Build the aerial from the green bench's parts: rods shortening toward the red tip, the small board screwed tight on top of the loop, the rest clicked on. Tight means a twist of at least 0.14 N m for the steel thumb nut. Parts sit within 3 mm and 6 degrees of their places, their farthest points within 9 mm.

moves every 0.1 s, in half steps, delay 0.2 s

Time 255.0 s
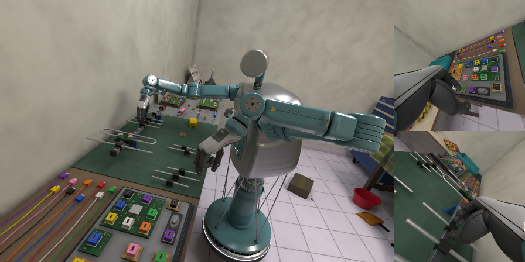C525 R441615510499600499479499402018t515529625i524561625m507562625e507580563 L519587373500600500584500554021t515478624i515428625m507457574e611541367

R501514508t500507498i499496499m499496499
R501526502t500502500i500499500m500499500
R500530500t500505499i499498500m500498499
R500538504t500499501i500503501m500502501
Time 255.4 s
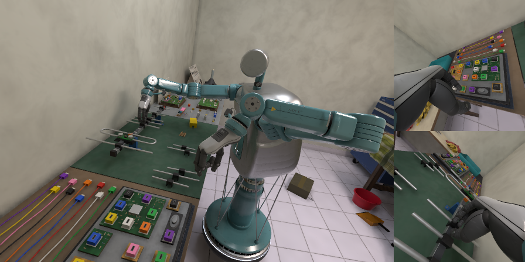C525 R442616511498600499481498402009t515534624i524558625m506558625e507581565 L519586373500600500584500554021t515478624i515428625m507457574e611541367

R500538506m500504501
R498536507i501506502
R498520507i501507503m500505502
R498502507t500498500i502510503m500507503
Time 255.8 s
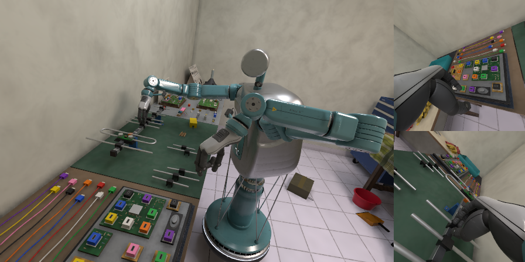C525 R442617511497600497481497402009t515533625i523556623m506558624e507581565 L519586373500600500584500554021t515478624i515428625m507457574e611541367

R500488506i502510503m500507502
R499476503i501510502
R499476498i500503500m500501500
Ri499497499m500498499
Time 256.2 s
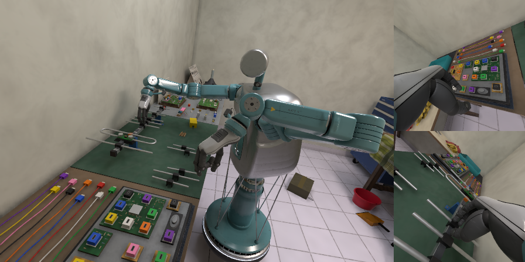C525 R441614512499600499480499402019t515531625i525566627m506565626e507580565 L519587373500600500584500554021t515478624i515428625m507457574e611541367

Ri499495499m500497499
hold
hold
R521500492
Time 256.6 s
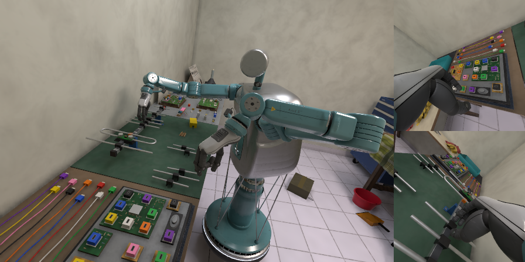C525 R441613512498600500480499402017t515531625i524563626m506563625e507579565 L519586373500600500584500554021t515478624i515428625m507457574e611541367

R544502486t500497500i500502500m500502500
R573506477501502497500t500495500i500505500m500505500
R593510470t500495500e523536557
R606518463e527536556
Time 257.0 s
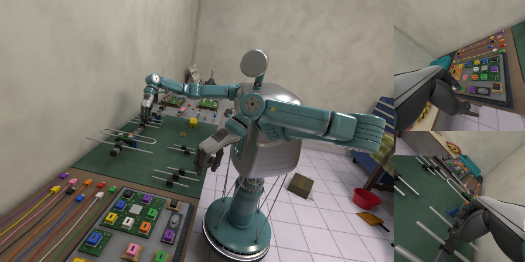C525 R447613510498600500480499402019t515530625i523563626m506564625e508582568 L519586373500600500584500554021t515478624i515428625m507457574e611541367

R608526464
R608532462499500498500
R608536462
R608536462499502498500
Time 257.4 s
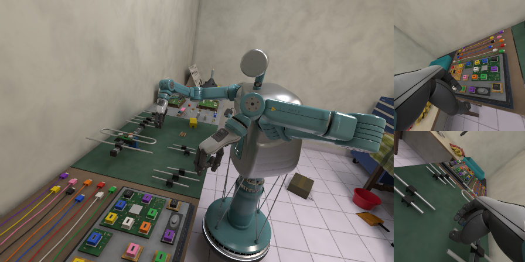C525 R469617503499600500479500402026t515526625i523567626m506568625e513589579 L519586373500600500584500554021t515478624i515428625m507457574e611541367

R606536465
R599534468
R587532470
R560534478501500497500
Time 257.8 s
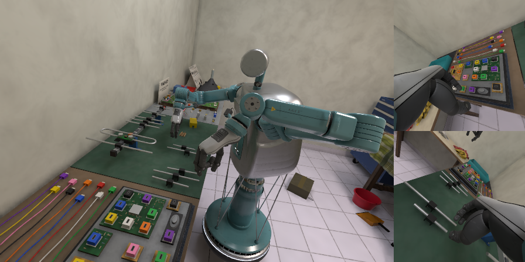C525 R493625494499600500478500402027t515526625i523567626m506568625e518598583 L519586373500600500584500554021t515478624i515428625m507457574e611541367

R532534488
R509522497
R502510499
hold
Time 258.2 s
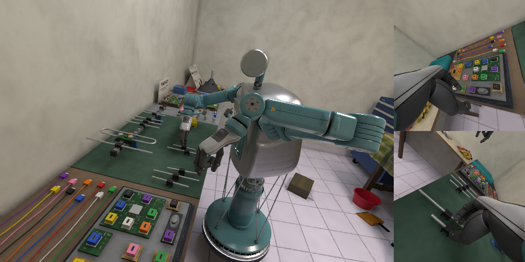C525 R502632491500600501478501402027t515526625i523567626m506568625e520603582 L519587373500600500584500554021t515478624i515428625m507457574e611541367

hold
hold
R498512501498500501500
R498526501499500503500
R501532502
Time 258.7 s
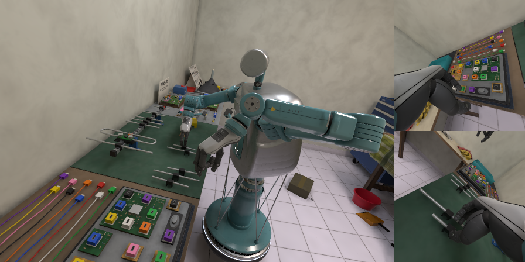C525 R502632491500600501478501402027t515526625i523567626m506568625e520603582 L519587373500600500584500554021t515478624i515428625m507457574e611541367

R501528502
R500516500
hold
hold
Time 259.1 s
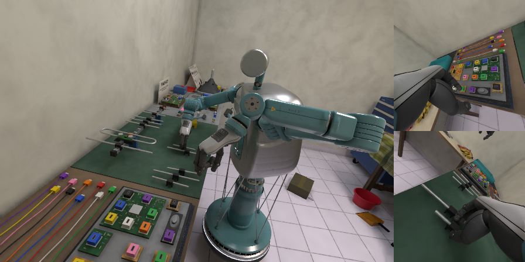C525 R502638491499600500478500402027t515526625i523567626m506568625e522606583 L519587373500600500584500554021t515478624i515428625m507457574e611541367

Rt500504500i500496500m500497500
R500500500t500507500i500494500m500495500
Ri500494500m500495500
Rt500506500i500494500m500495500
Rt500500499i500499500m500495500
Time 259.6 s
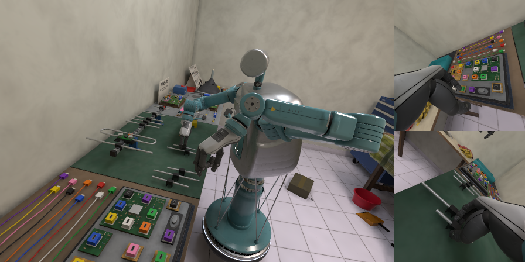C525 R502638491499600500478500402020t515529625i524564626m506565625e522606583 L519587373500600500584500554021t515478624i515428625m507457574e611541367

Rt500505499i500497499m500498499
Rt501514495i499493497m500495497
Rt502523492i498489496m500492496
R500498500t503524491i498488496m499490496
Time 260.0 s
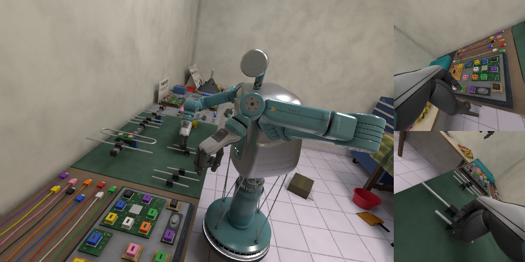C525 R502638491499600500478500402015t515531625i524561626m506561625e522606583 L519587373500600500584500554021t515478624i515428625m507457574e611541367

R498484505
R492466514
R477454536m500490495
R464448558
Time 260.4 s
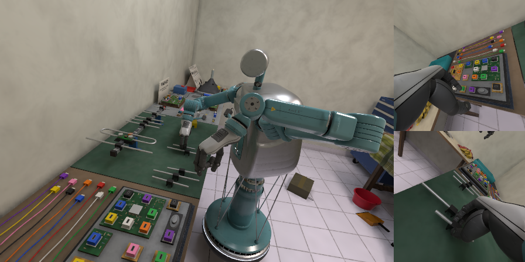C525 R501636492499600500478500402012t515533624i524560626m506561625e522604584 L519587373500600500584500554021t515478624i515428625m507457574e611541367

R458444575
R455442581e511454553
R453442579e512454549
R451442580500498500500
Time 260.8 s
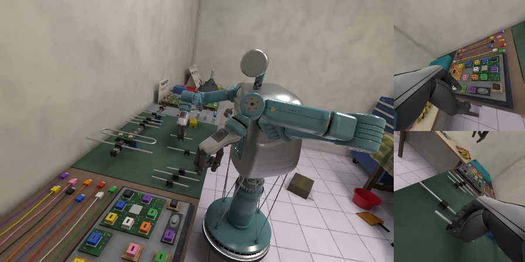C525 R494625505499600500478500402012t515533624i524560626m507561625e523596594 L519587373500600500584500554021t515478624i515428625m507457574e611541367

R450444583
R450450585
R450460589
R446468590
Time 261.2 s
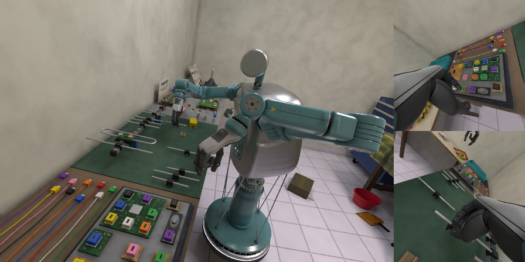C525 R484613522499600500479499402012t515533624i524560626m507561625e526588601 L519587373500600500584500554021t515478624i515428625m507457574e611541367

R445480593500498500500
R445488593
R446498595
R446506595
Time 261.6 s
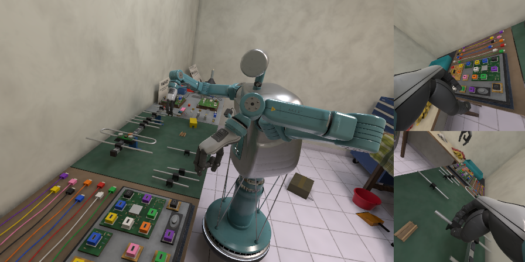C525 R474608538499600499479499402012t515533624i524560626m507561625e528585604 L519586373500600500584500554021t515478624i515428625m507457574e611541367

R446512595
R445514593
R450516585
R456516572503498501500
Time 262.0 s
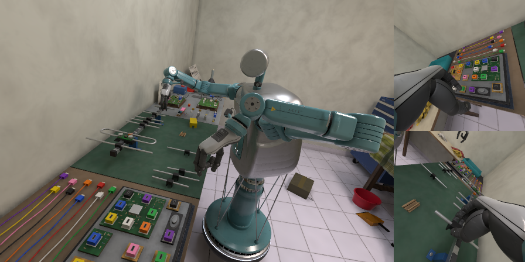C525 R462609560500600499480499402012t515533624i524560626m507561625e527583604 L519587373500600500584500554021t515478624i515428625m507457574e611541367

R471522547
R485526523
R496520506
R498508501
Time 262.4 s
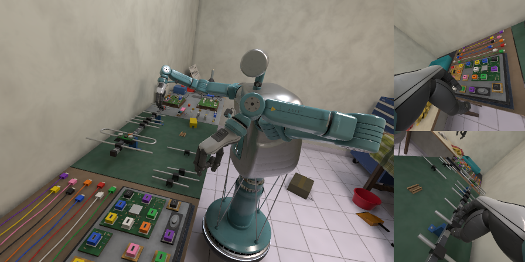C525 R454613573499600499481499402012t515533624i524560626m507561625e524582601 L519587373500600500584500554021t515478624i515428625m507457574e611541367

hold
Rt504523492
hold
hold
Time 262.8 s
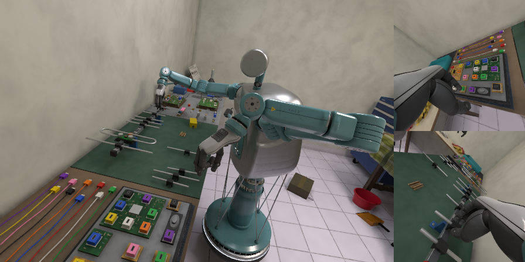C525 R454614574499600500481500402012t515533624i524560626m507561625e524582601 L519587373500600500584500554021t515478624i515428625m507457574e611541367

R502502499497504499500
R502506499497508497500
R500512500497508497500e509502507
R500514500497506499500
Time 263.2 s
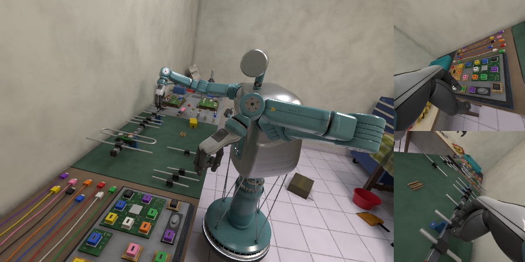C525 R454615573500600499479499402012t515533624i524560626m507561625e524583601 L519587373500600500584500554021t515478624i515428625m507457574e611541367

R500518500498504501500
R500522500498502501500
R500516500
Rt503517494i498490497m499492497
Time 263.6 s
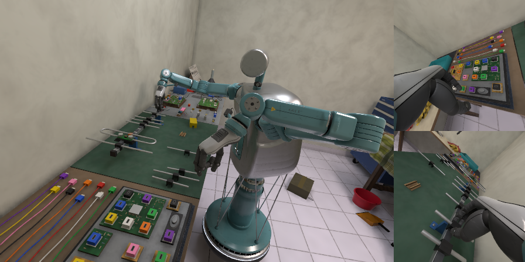C525 R454618573500600497475498403012t515533624i524560626m507561625e525584602 L519587373500600500584500554021t515478624i515428625m507457574e611541367

Rt501506498i499497499m500497499
Rt500499500i500501500m500501500
Rt500499500i500501500m500501500
Rt500498500i500502500m500502500
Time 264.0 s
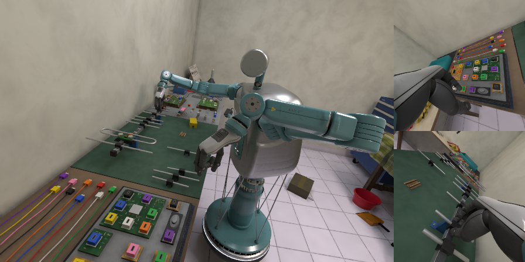C525 R454619573500600497475497403013t515533624i524561626m507561625e525584603 L519587373500600500584500554021t515478624i515428625m507457574e611541367

Rt500497500i500502500m500502500
Rt500495500i500504499m500503499
Ri500503500
Rt500495501m500501500
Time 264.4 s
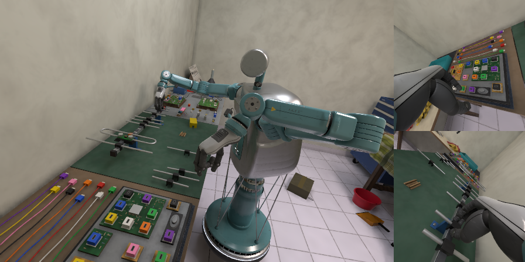C525 R454619573500600497475497403018t515531624i524564626m507564625e525584602 L519587373500600500584500554021t515478624i515428625m507457574e611541367

Rm500499500
R501500502t500495501
R501486502
R501472502t500501501i500495500m500498501
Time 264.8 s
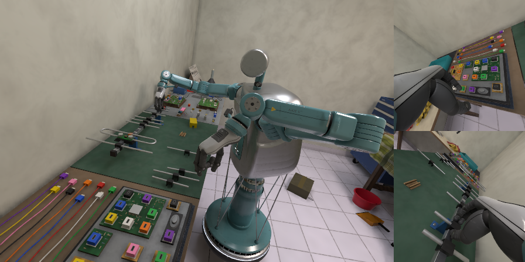C525 R454619573500600497475497403022t515529624i524566626m507566625e525584602 L519587373500600500584500554021t515478624i515428625m507457574e611541367

R502474506503496501500t500505500i500494500m500496501
R503490514504494500500t500507499i500495499m500496500
R504502516504492500500t500506499i500496499
R503506514503494501500t501511497i499494498m499496498
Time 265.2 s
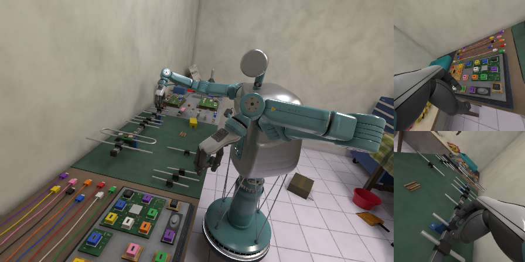C525 R454615574500600498476498403018t515529625i524562626m507562626e525582603 L519586373500600500584500554021t515478624i515428625m507457574e611541367

R503514507t500501500i500499500m500499500
R501524502t500505498i499498499m500497499
R500530500t499496501i500503501m500501501
R500536500i501506502
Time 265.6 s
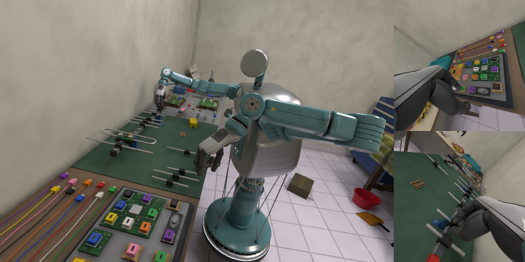C525 R455616577499600500480499402006t516537623i523557624m506559624e525582603 L519586373500600500584500554021t515478624i515428625m507457574e611541367

R500536504i501508503m500505502
R498532505i502510504m500506503
R498518505i502512504m500507503
R500500504t500498500i502515504m500509503
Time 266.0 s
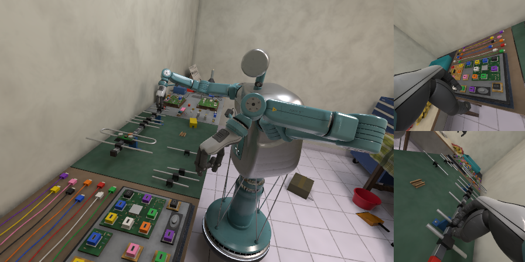C525 R455617576498600498480498402006t515534624i523554623m506556623e525583603 L519587372500600500584500554021t515478624i515428625m507457574e611541367

R499486503i502516504m501509503
R499474498i502514503m501508503
R499476498i501504501m500501501
Ri499495499m500497499
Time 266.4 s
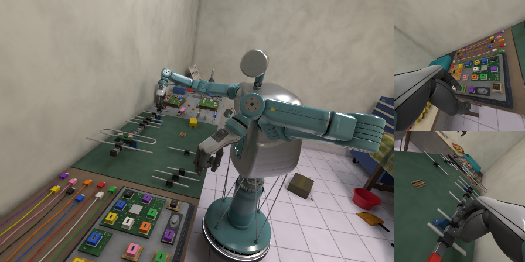C525 R455616577500600499480499402017t515532624i524565626m506564626e525582603 L519587373500600500584500554021t515478624i515428625m507457574e611541367

Ri499493498m500496498
Ri499494499
Ri500497499
R504500488
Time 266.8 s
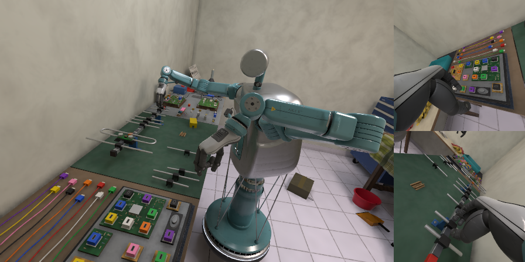C525 R455613577499600500480500402018t515532624i524565626m507564626e525581602 L519586373500600500584500554021t515478624i515428625m507457574e611541367

R510500471500498500500
R518500446
R528500419e512512510
R534502402
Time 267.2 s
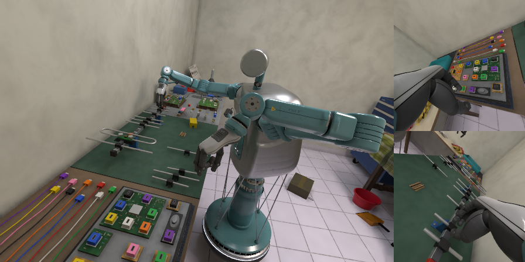C525 R456613573499600500480500402016t515532624i524562625m507563625e526583603 L519586373500600500584500554021t515478624i515428625m507457574e611541367

R538502394499498498500
R539502392
R538500390
R539500392500498500500
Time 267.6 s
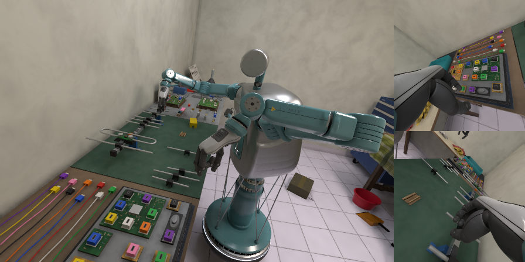C525 R463613552500600500481500402016t515532624i524562625m507563625e526586603 L519586373500600500584500554021t515478624i515428625m507457574e611541367

R539500392
R537502392e477506466
R536504391e473506461
R537506392500498500500t500494500i500506500m500505500e472508453
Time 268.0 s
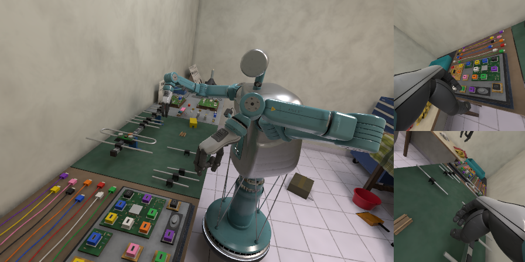C525 R471613530500600501482501402016t515532624i524562625m507563625e522588597 L519586373500600500584500554021t515478624i515428625m507457574e611541367

R537510392e472512447
R537512392e472510442
R539516392498498501500
R538518394
